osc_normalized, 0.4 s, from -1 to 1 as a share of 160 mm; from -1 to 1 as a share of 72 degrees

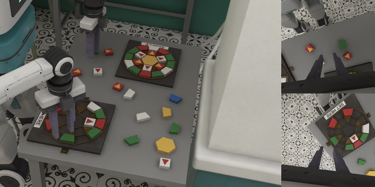R 355 -305 949, 0 1 -100, 71 71 0, 37. L 331 133 909, 1 0 -100, 16 99 0, 37. Base. Camera 655 -1115 1896, -8 73 -68, 98 18 8

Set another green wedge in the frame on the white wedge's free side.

[0.000, 0.000, 0.000, 0.000, 0.000, 0.000, 0.42, -0.108, 0.387, -0.114, -0.001, 0.001, 0.068, 0.42, 0.000, 0.000, 0.000]
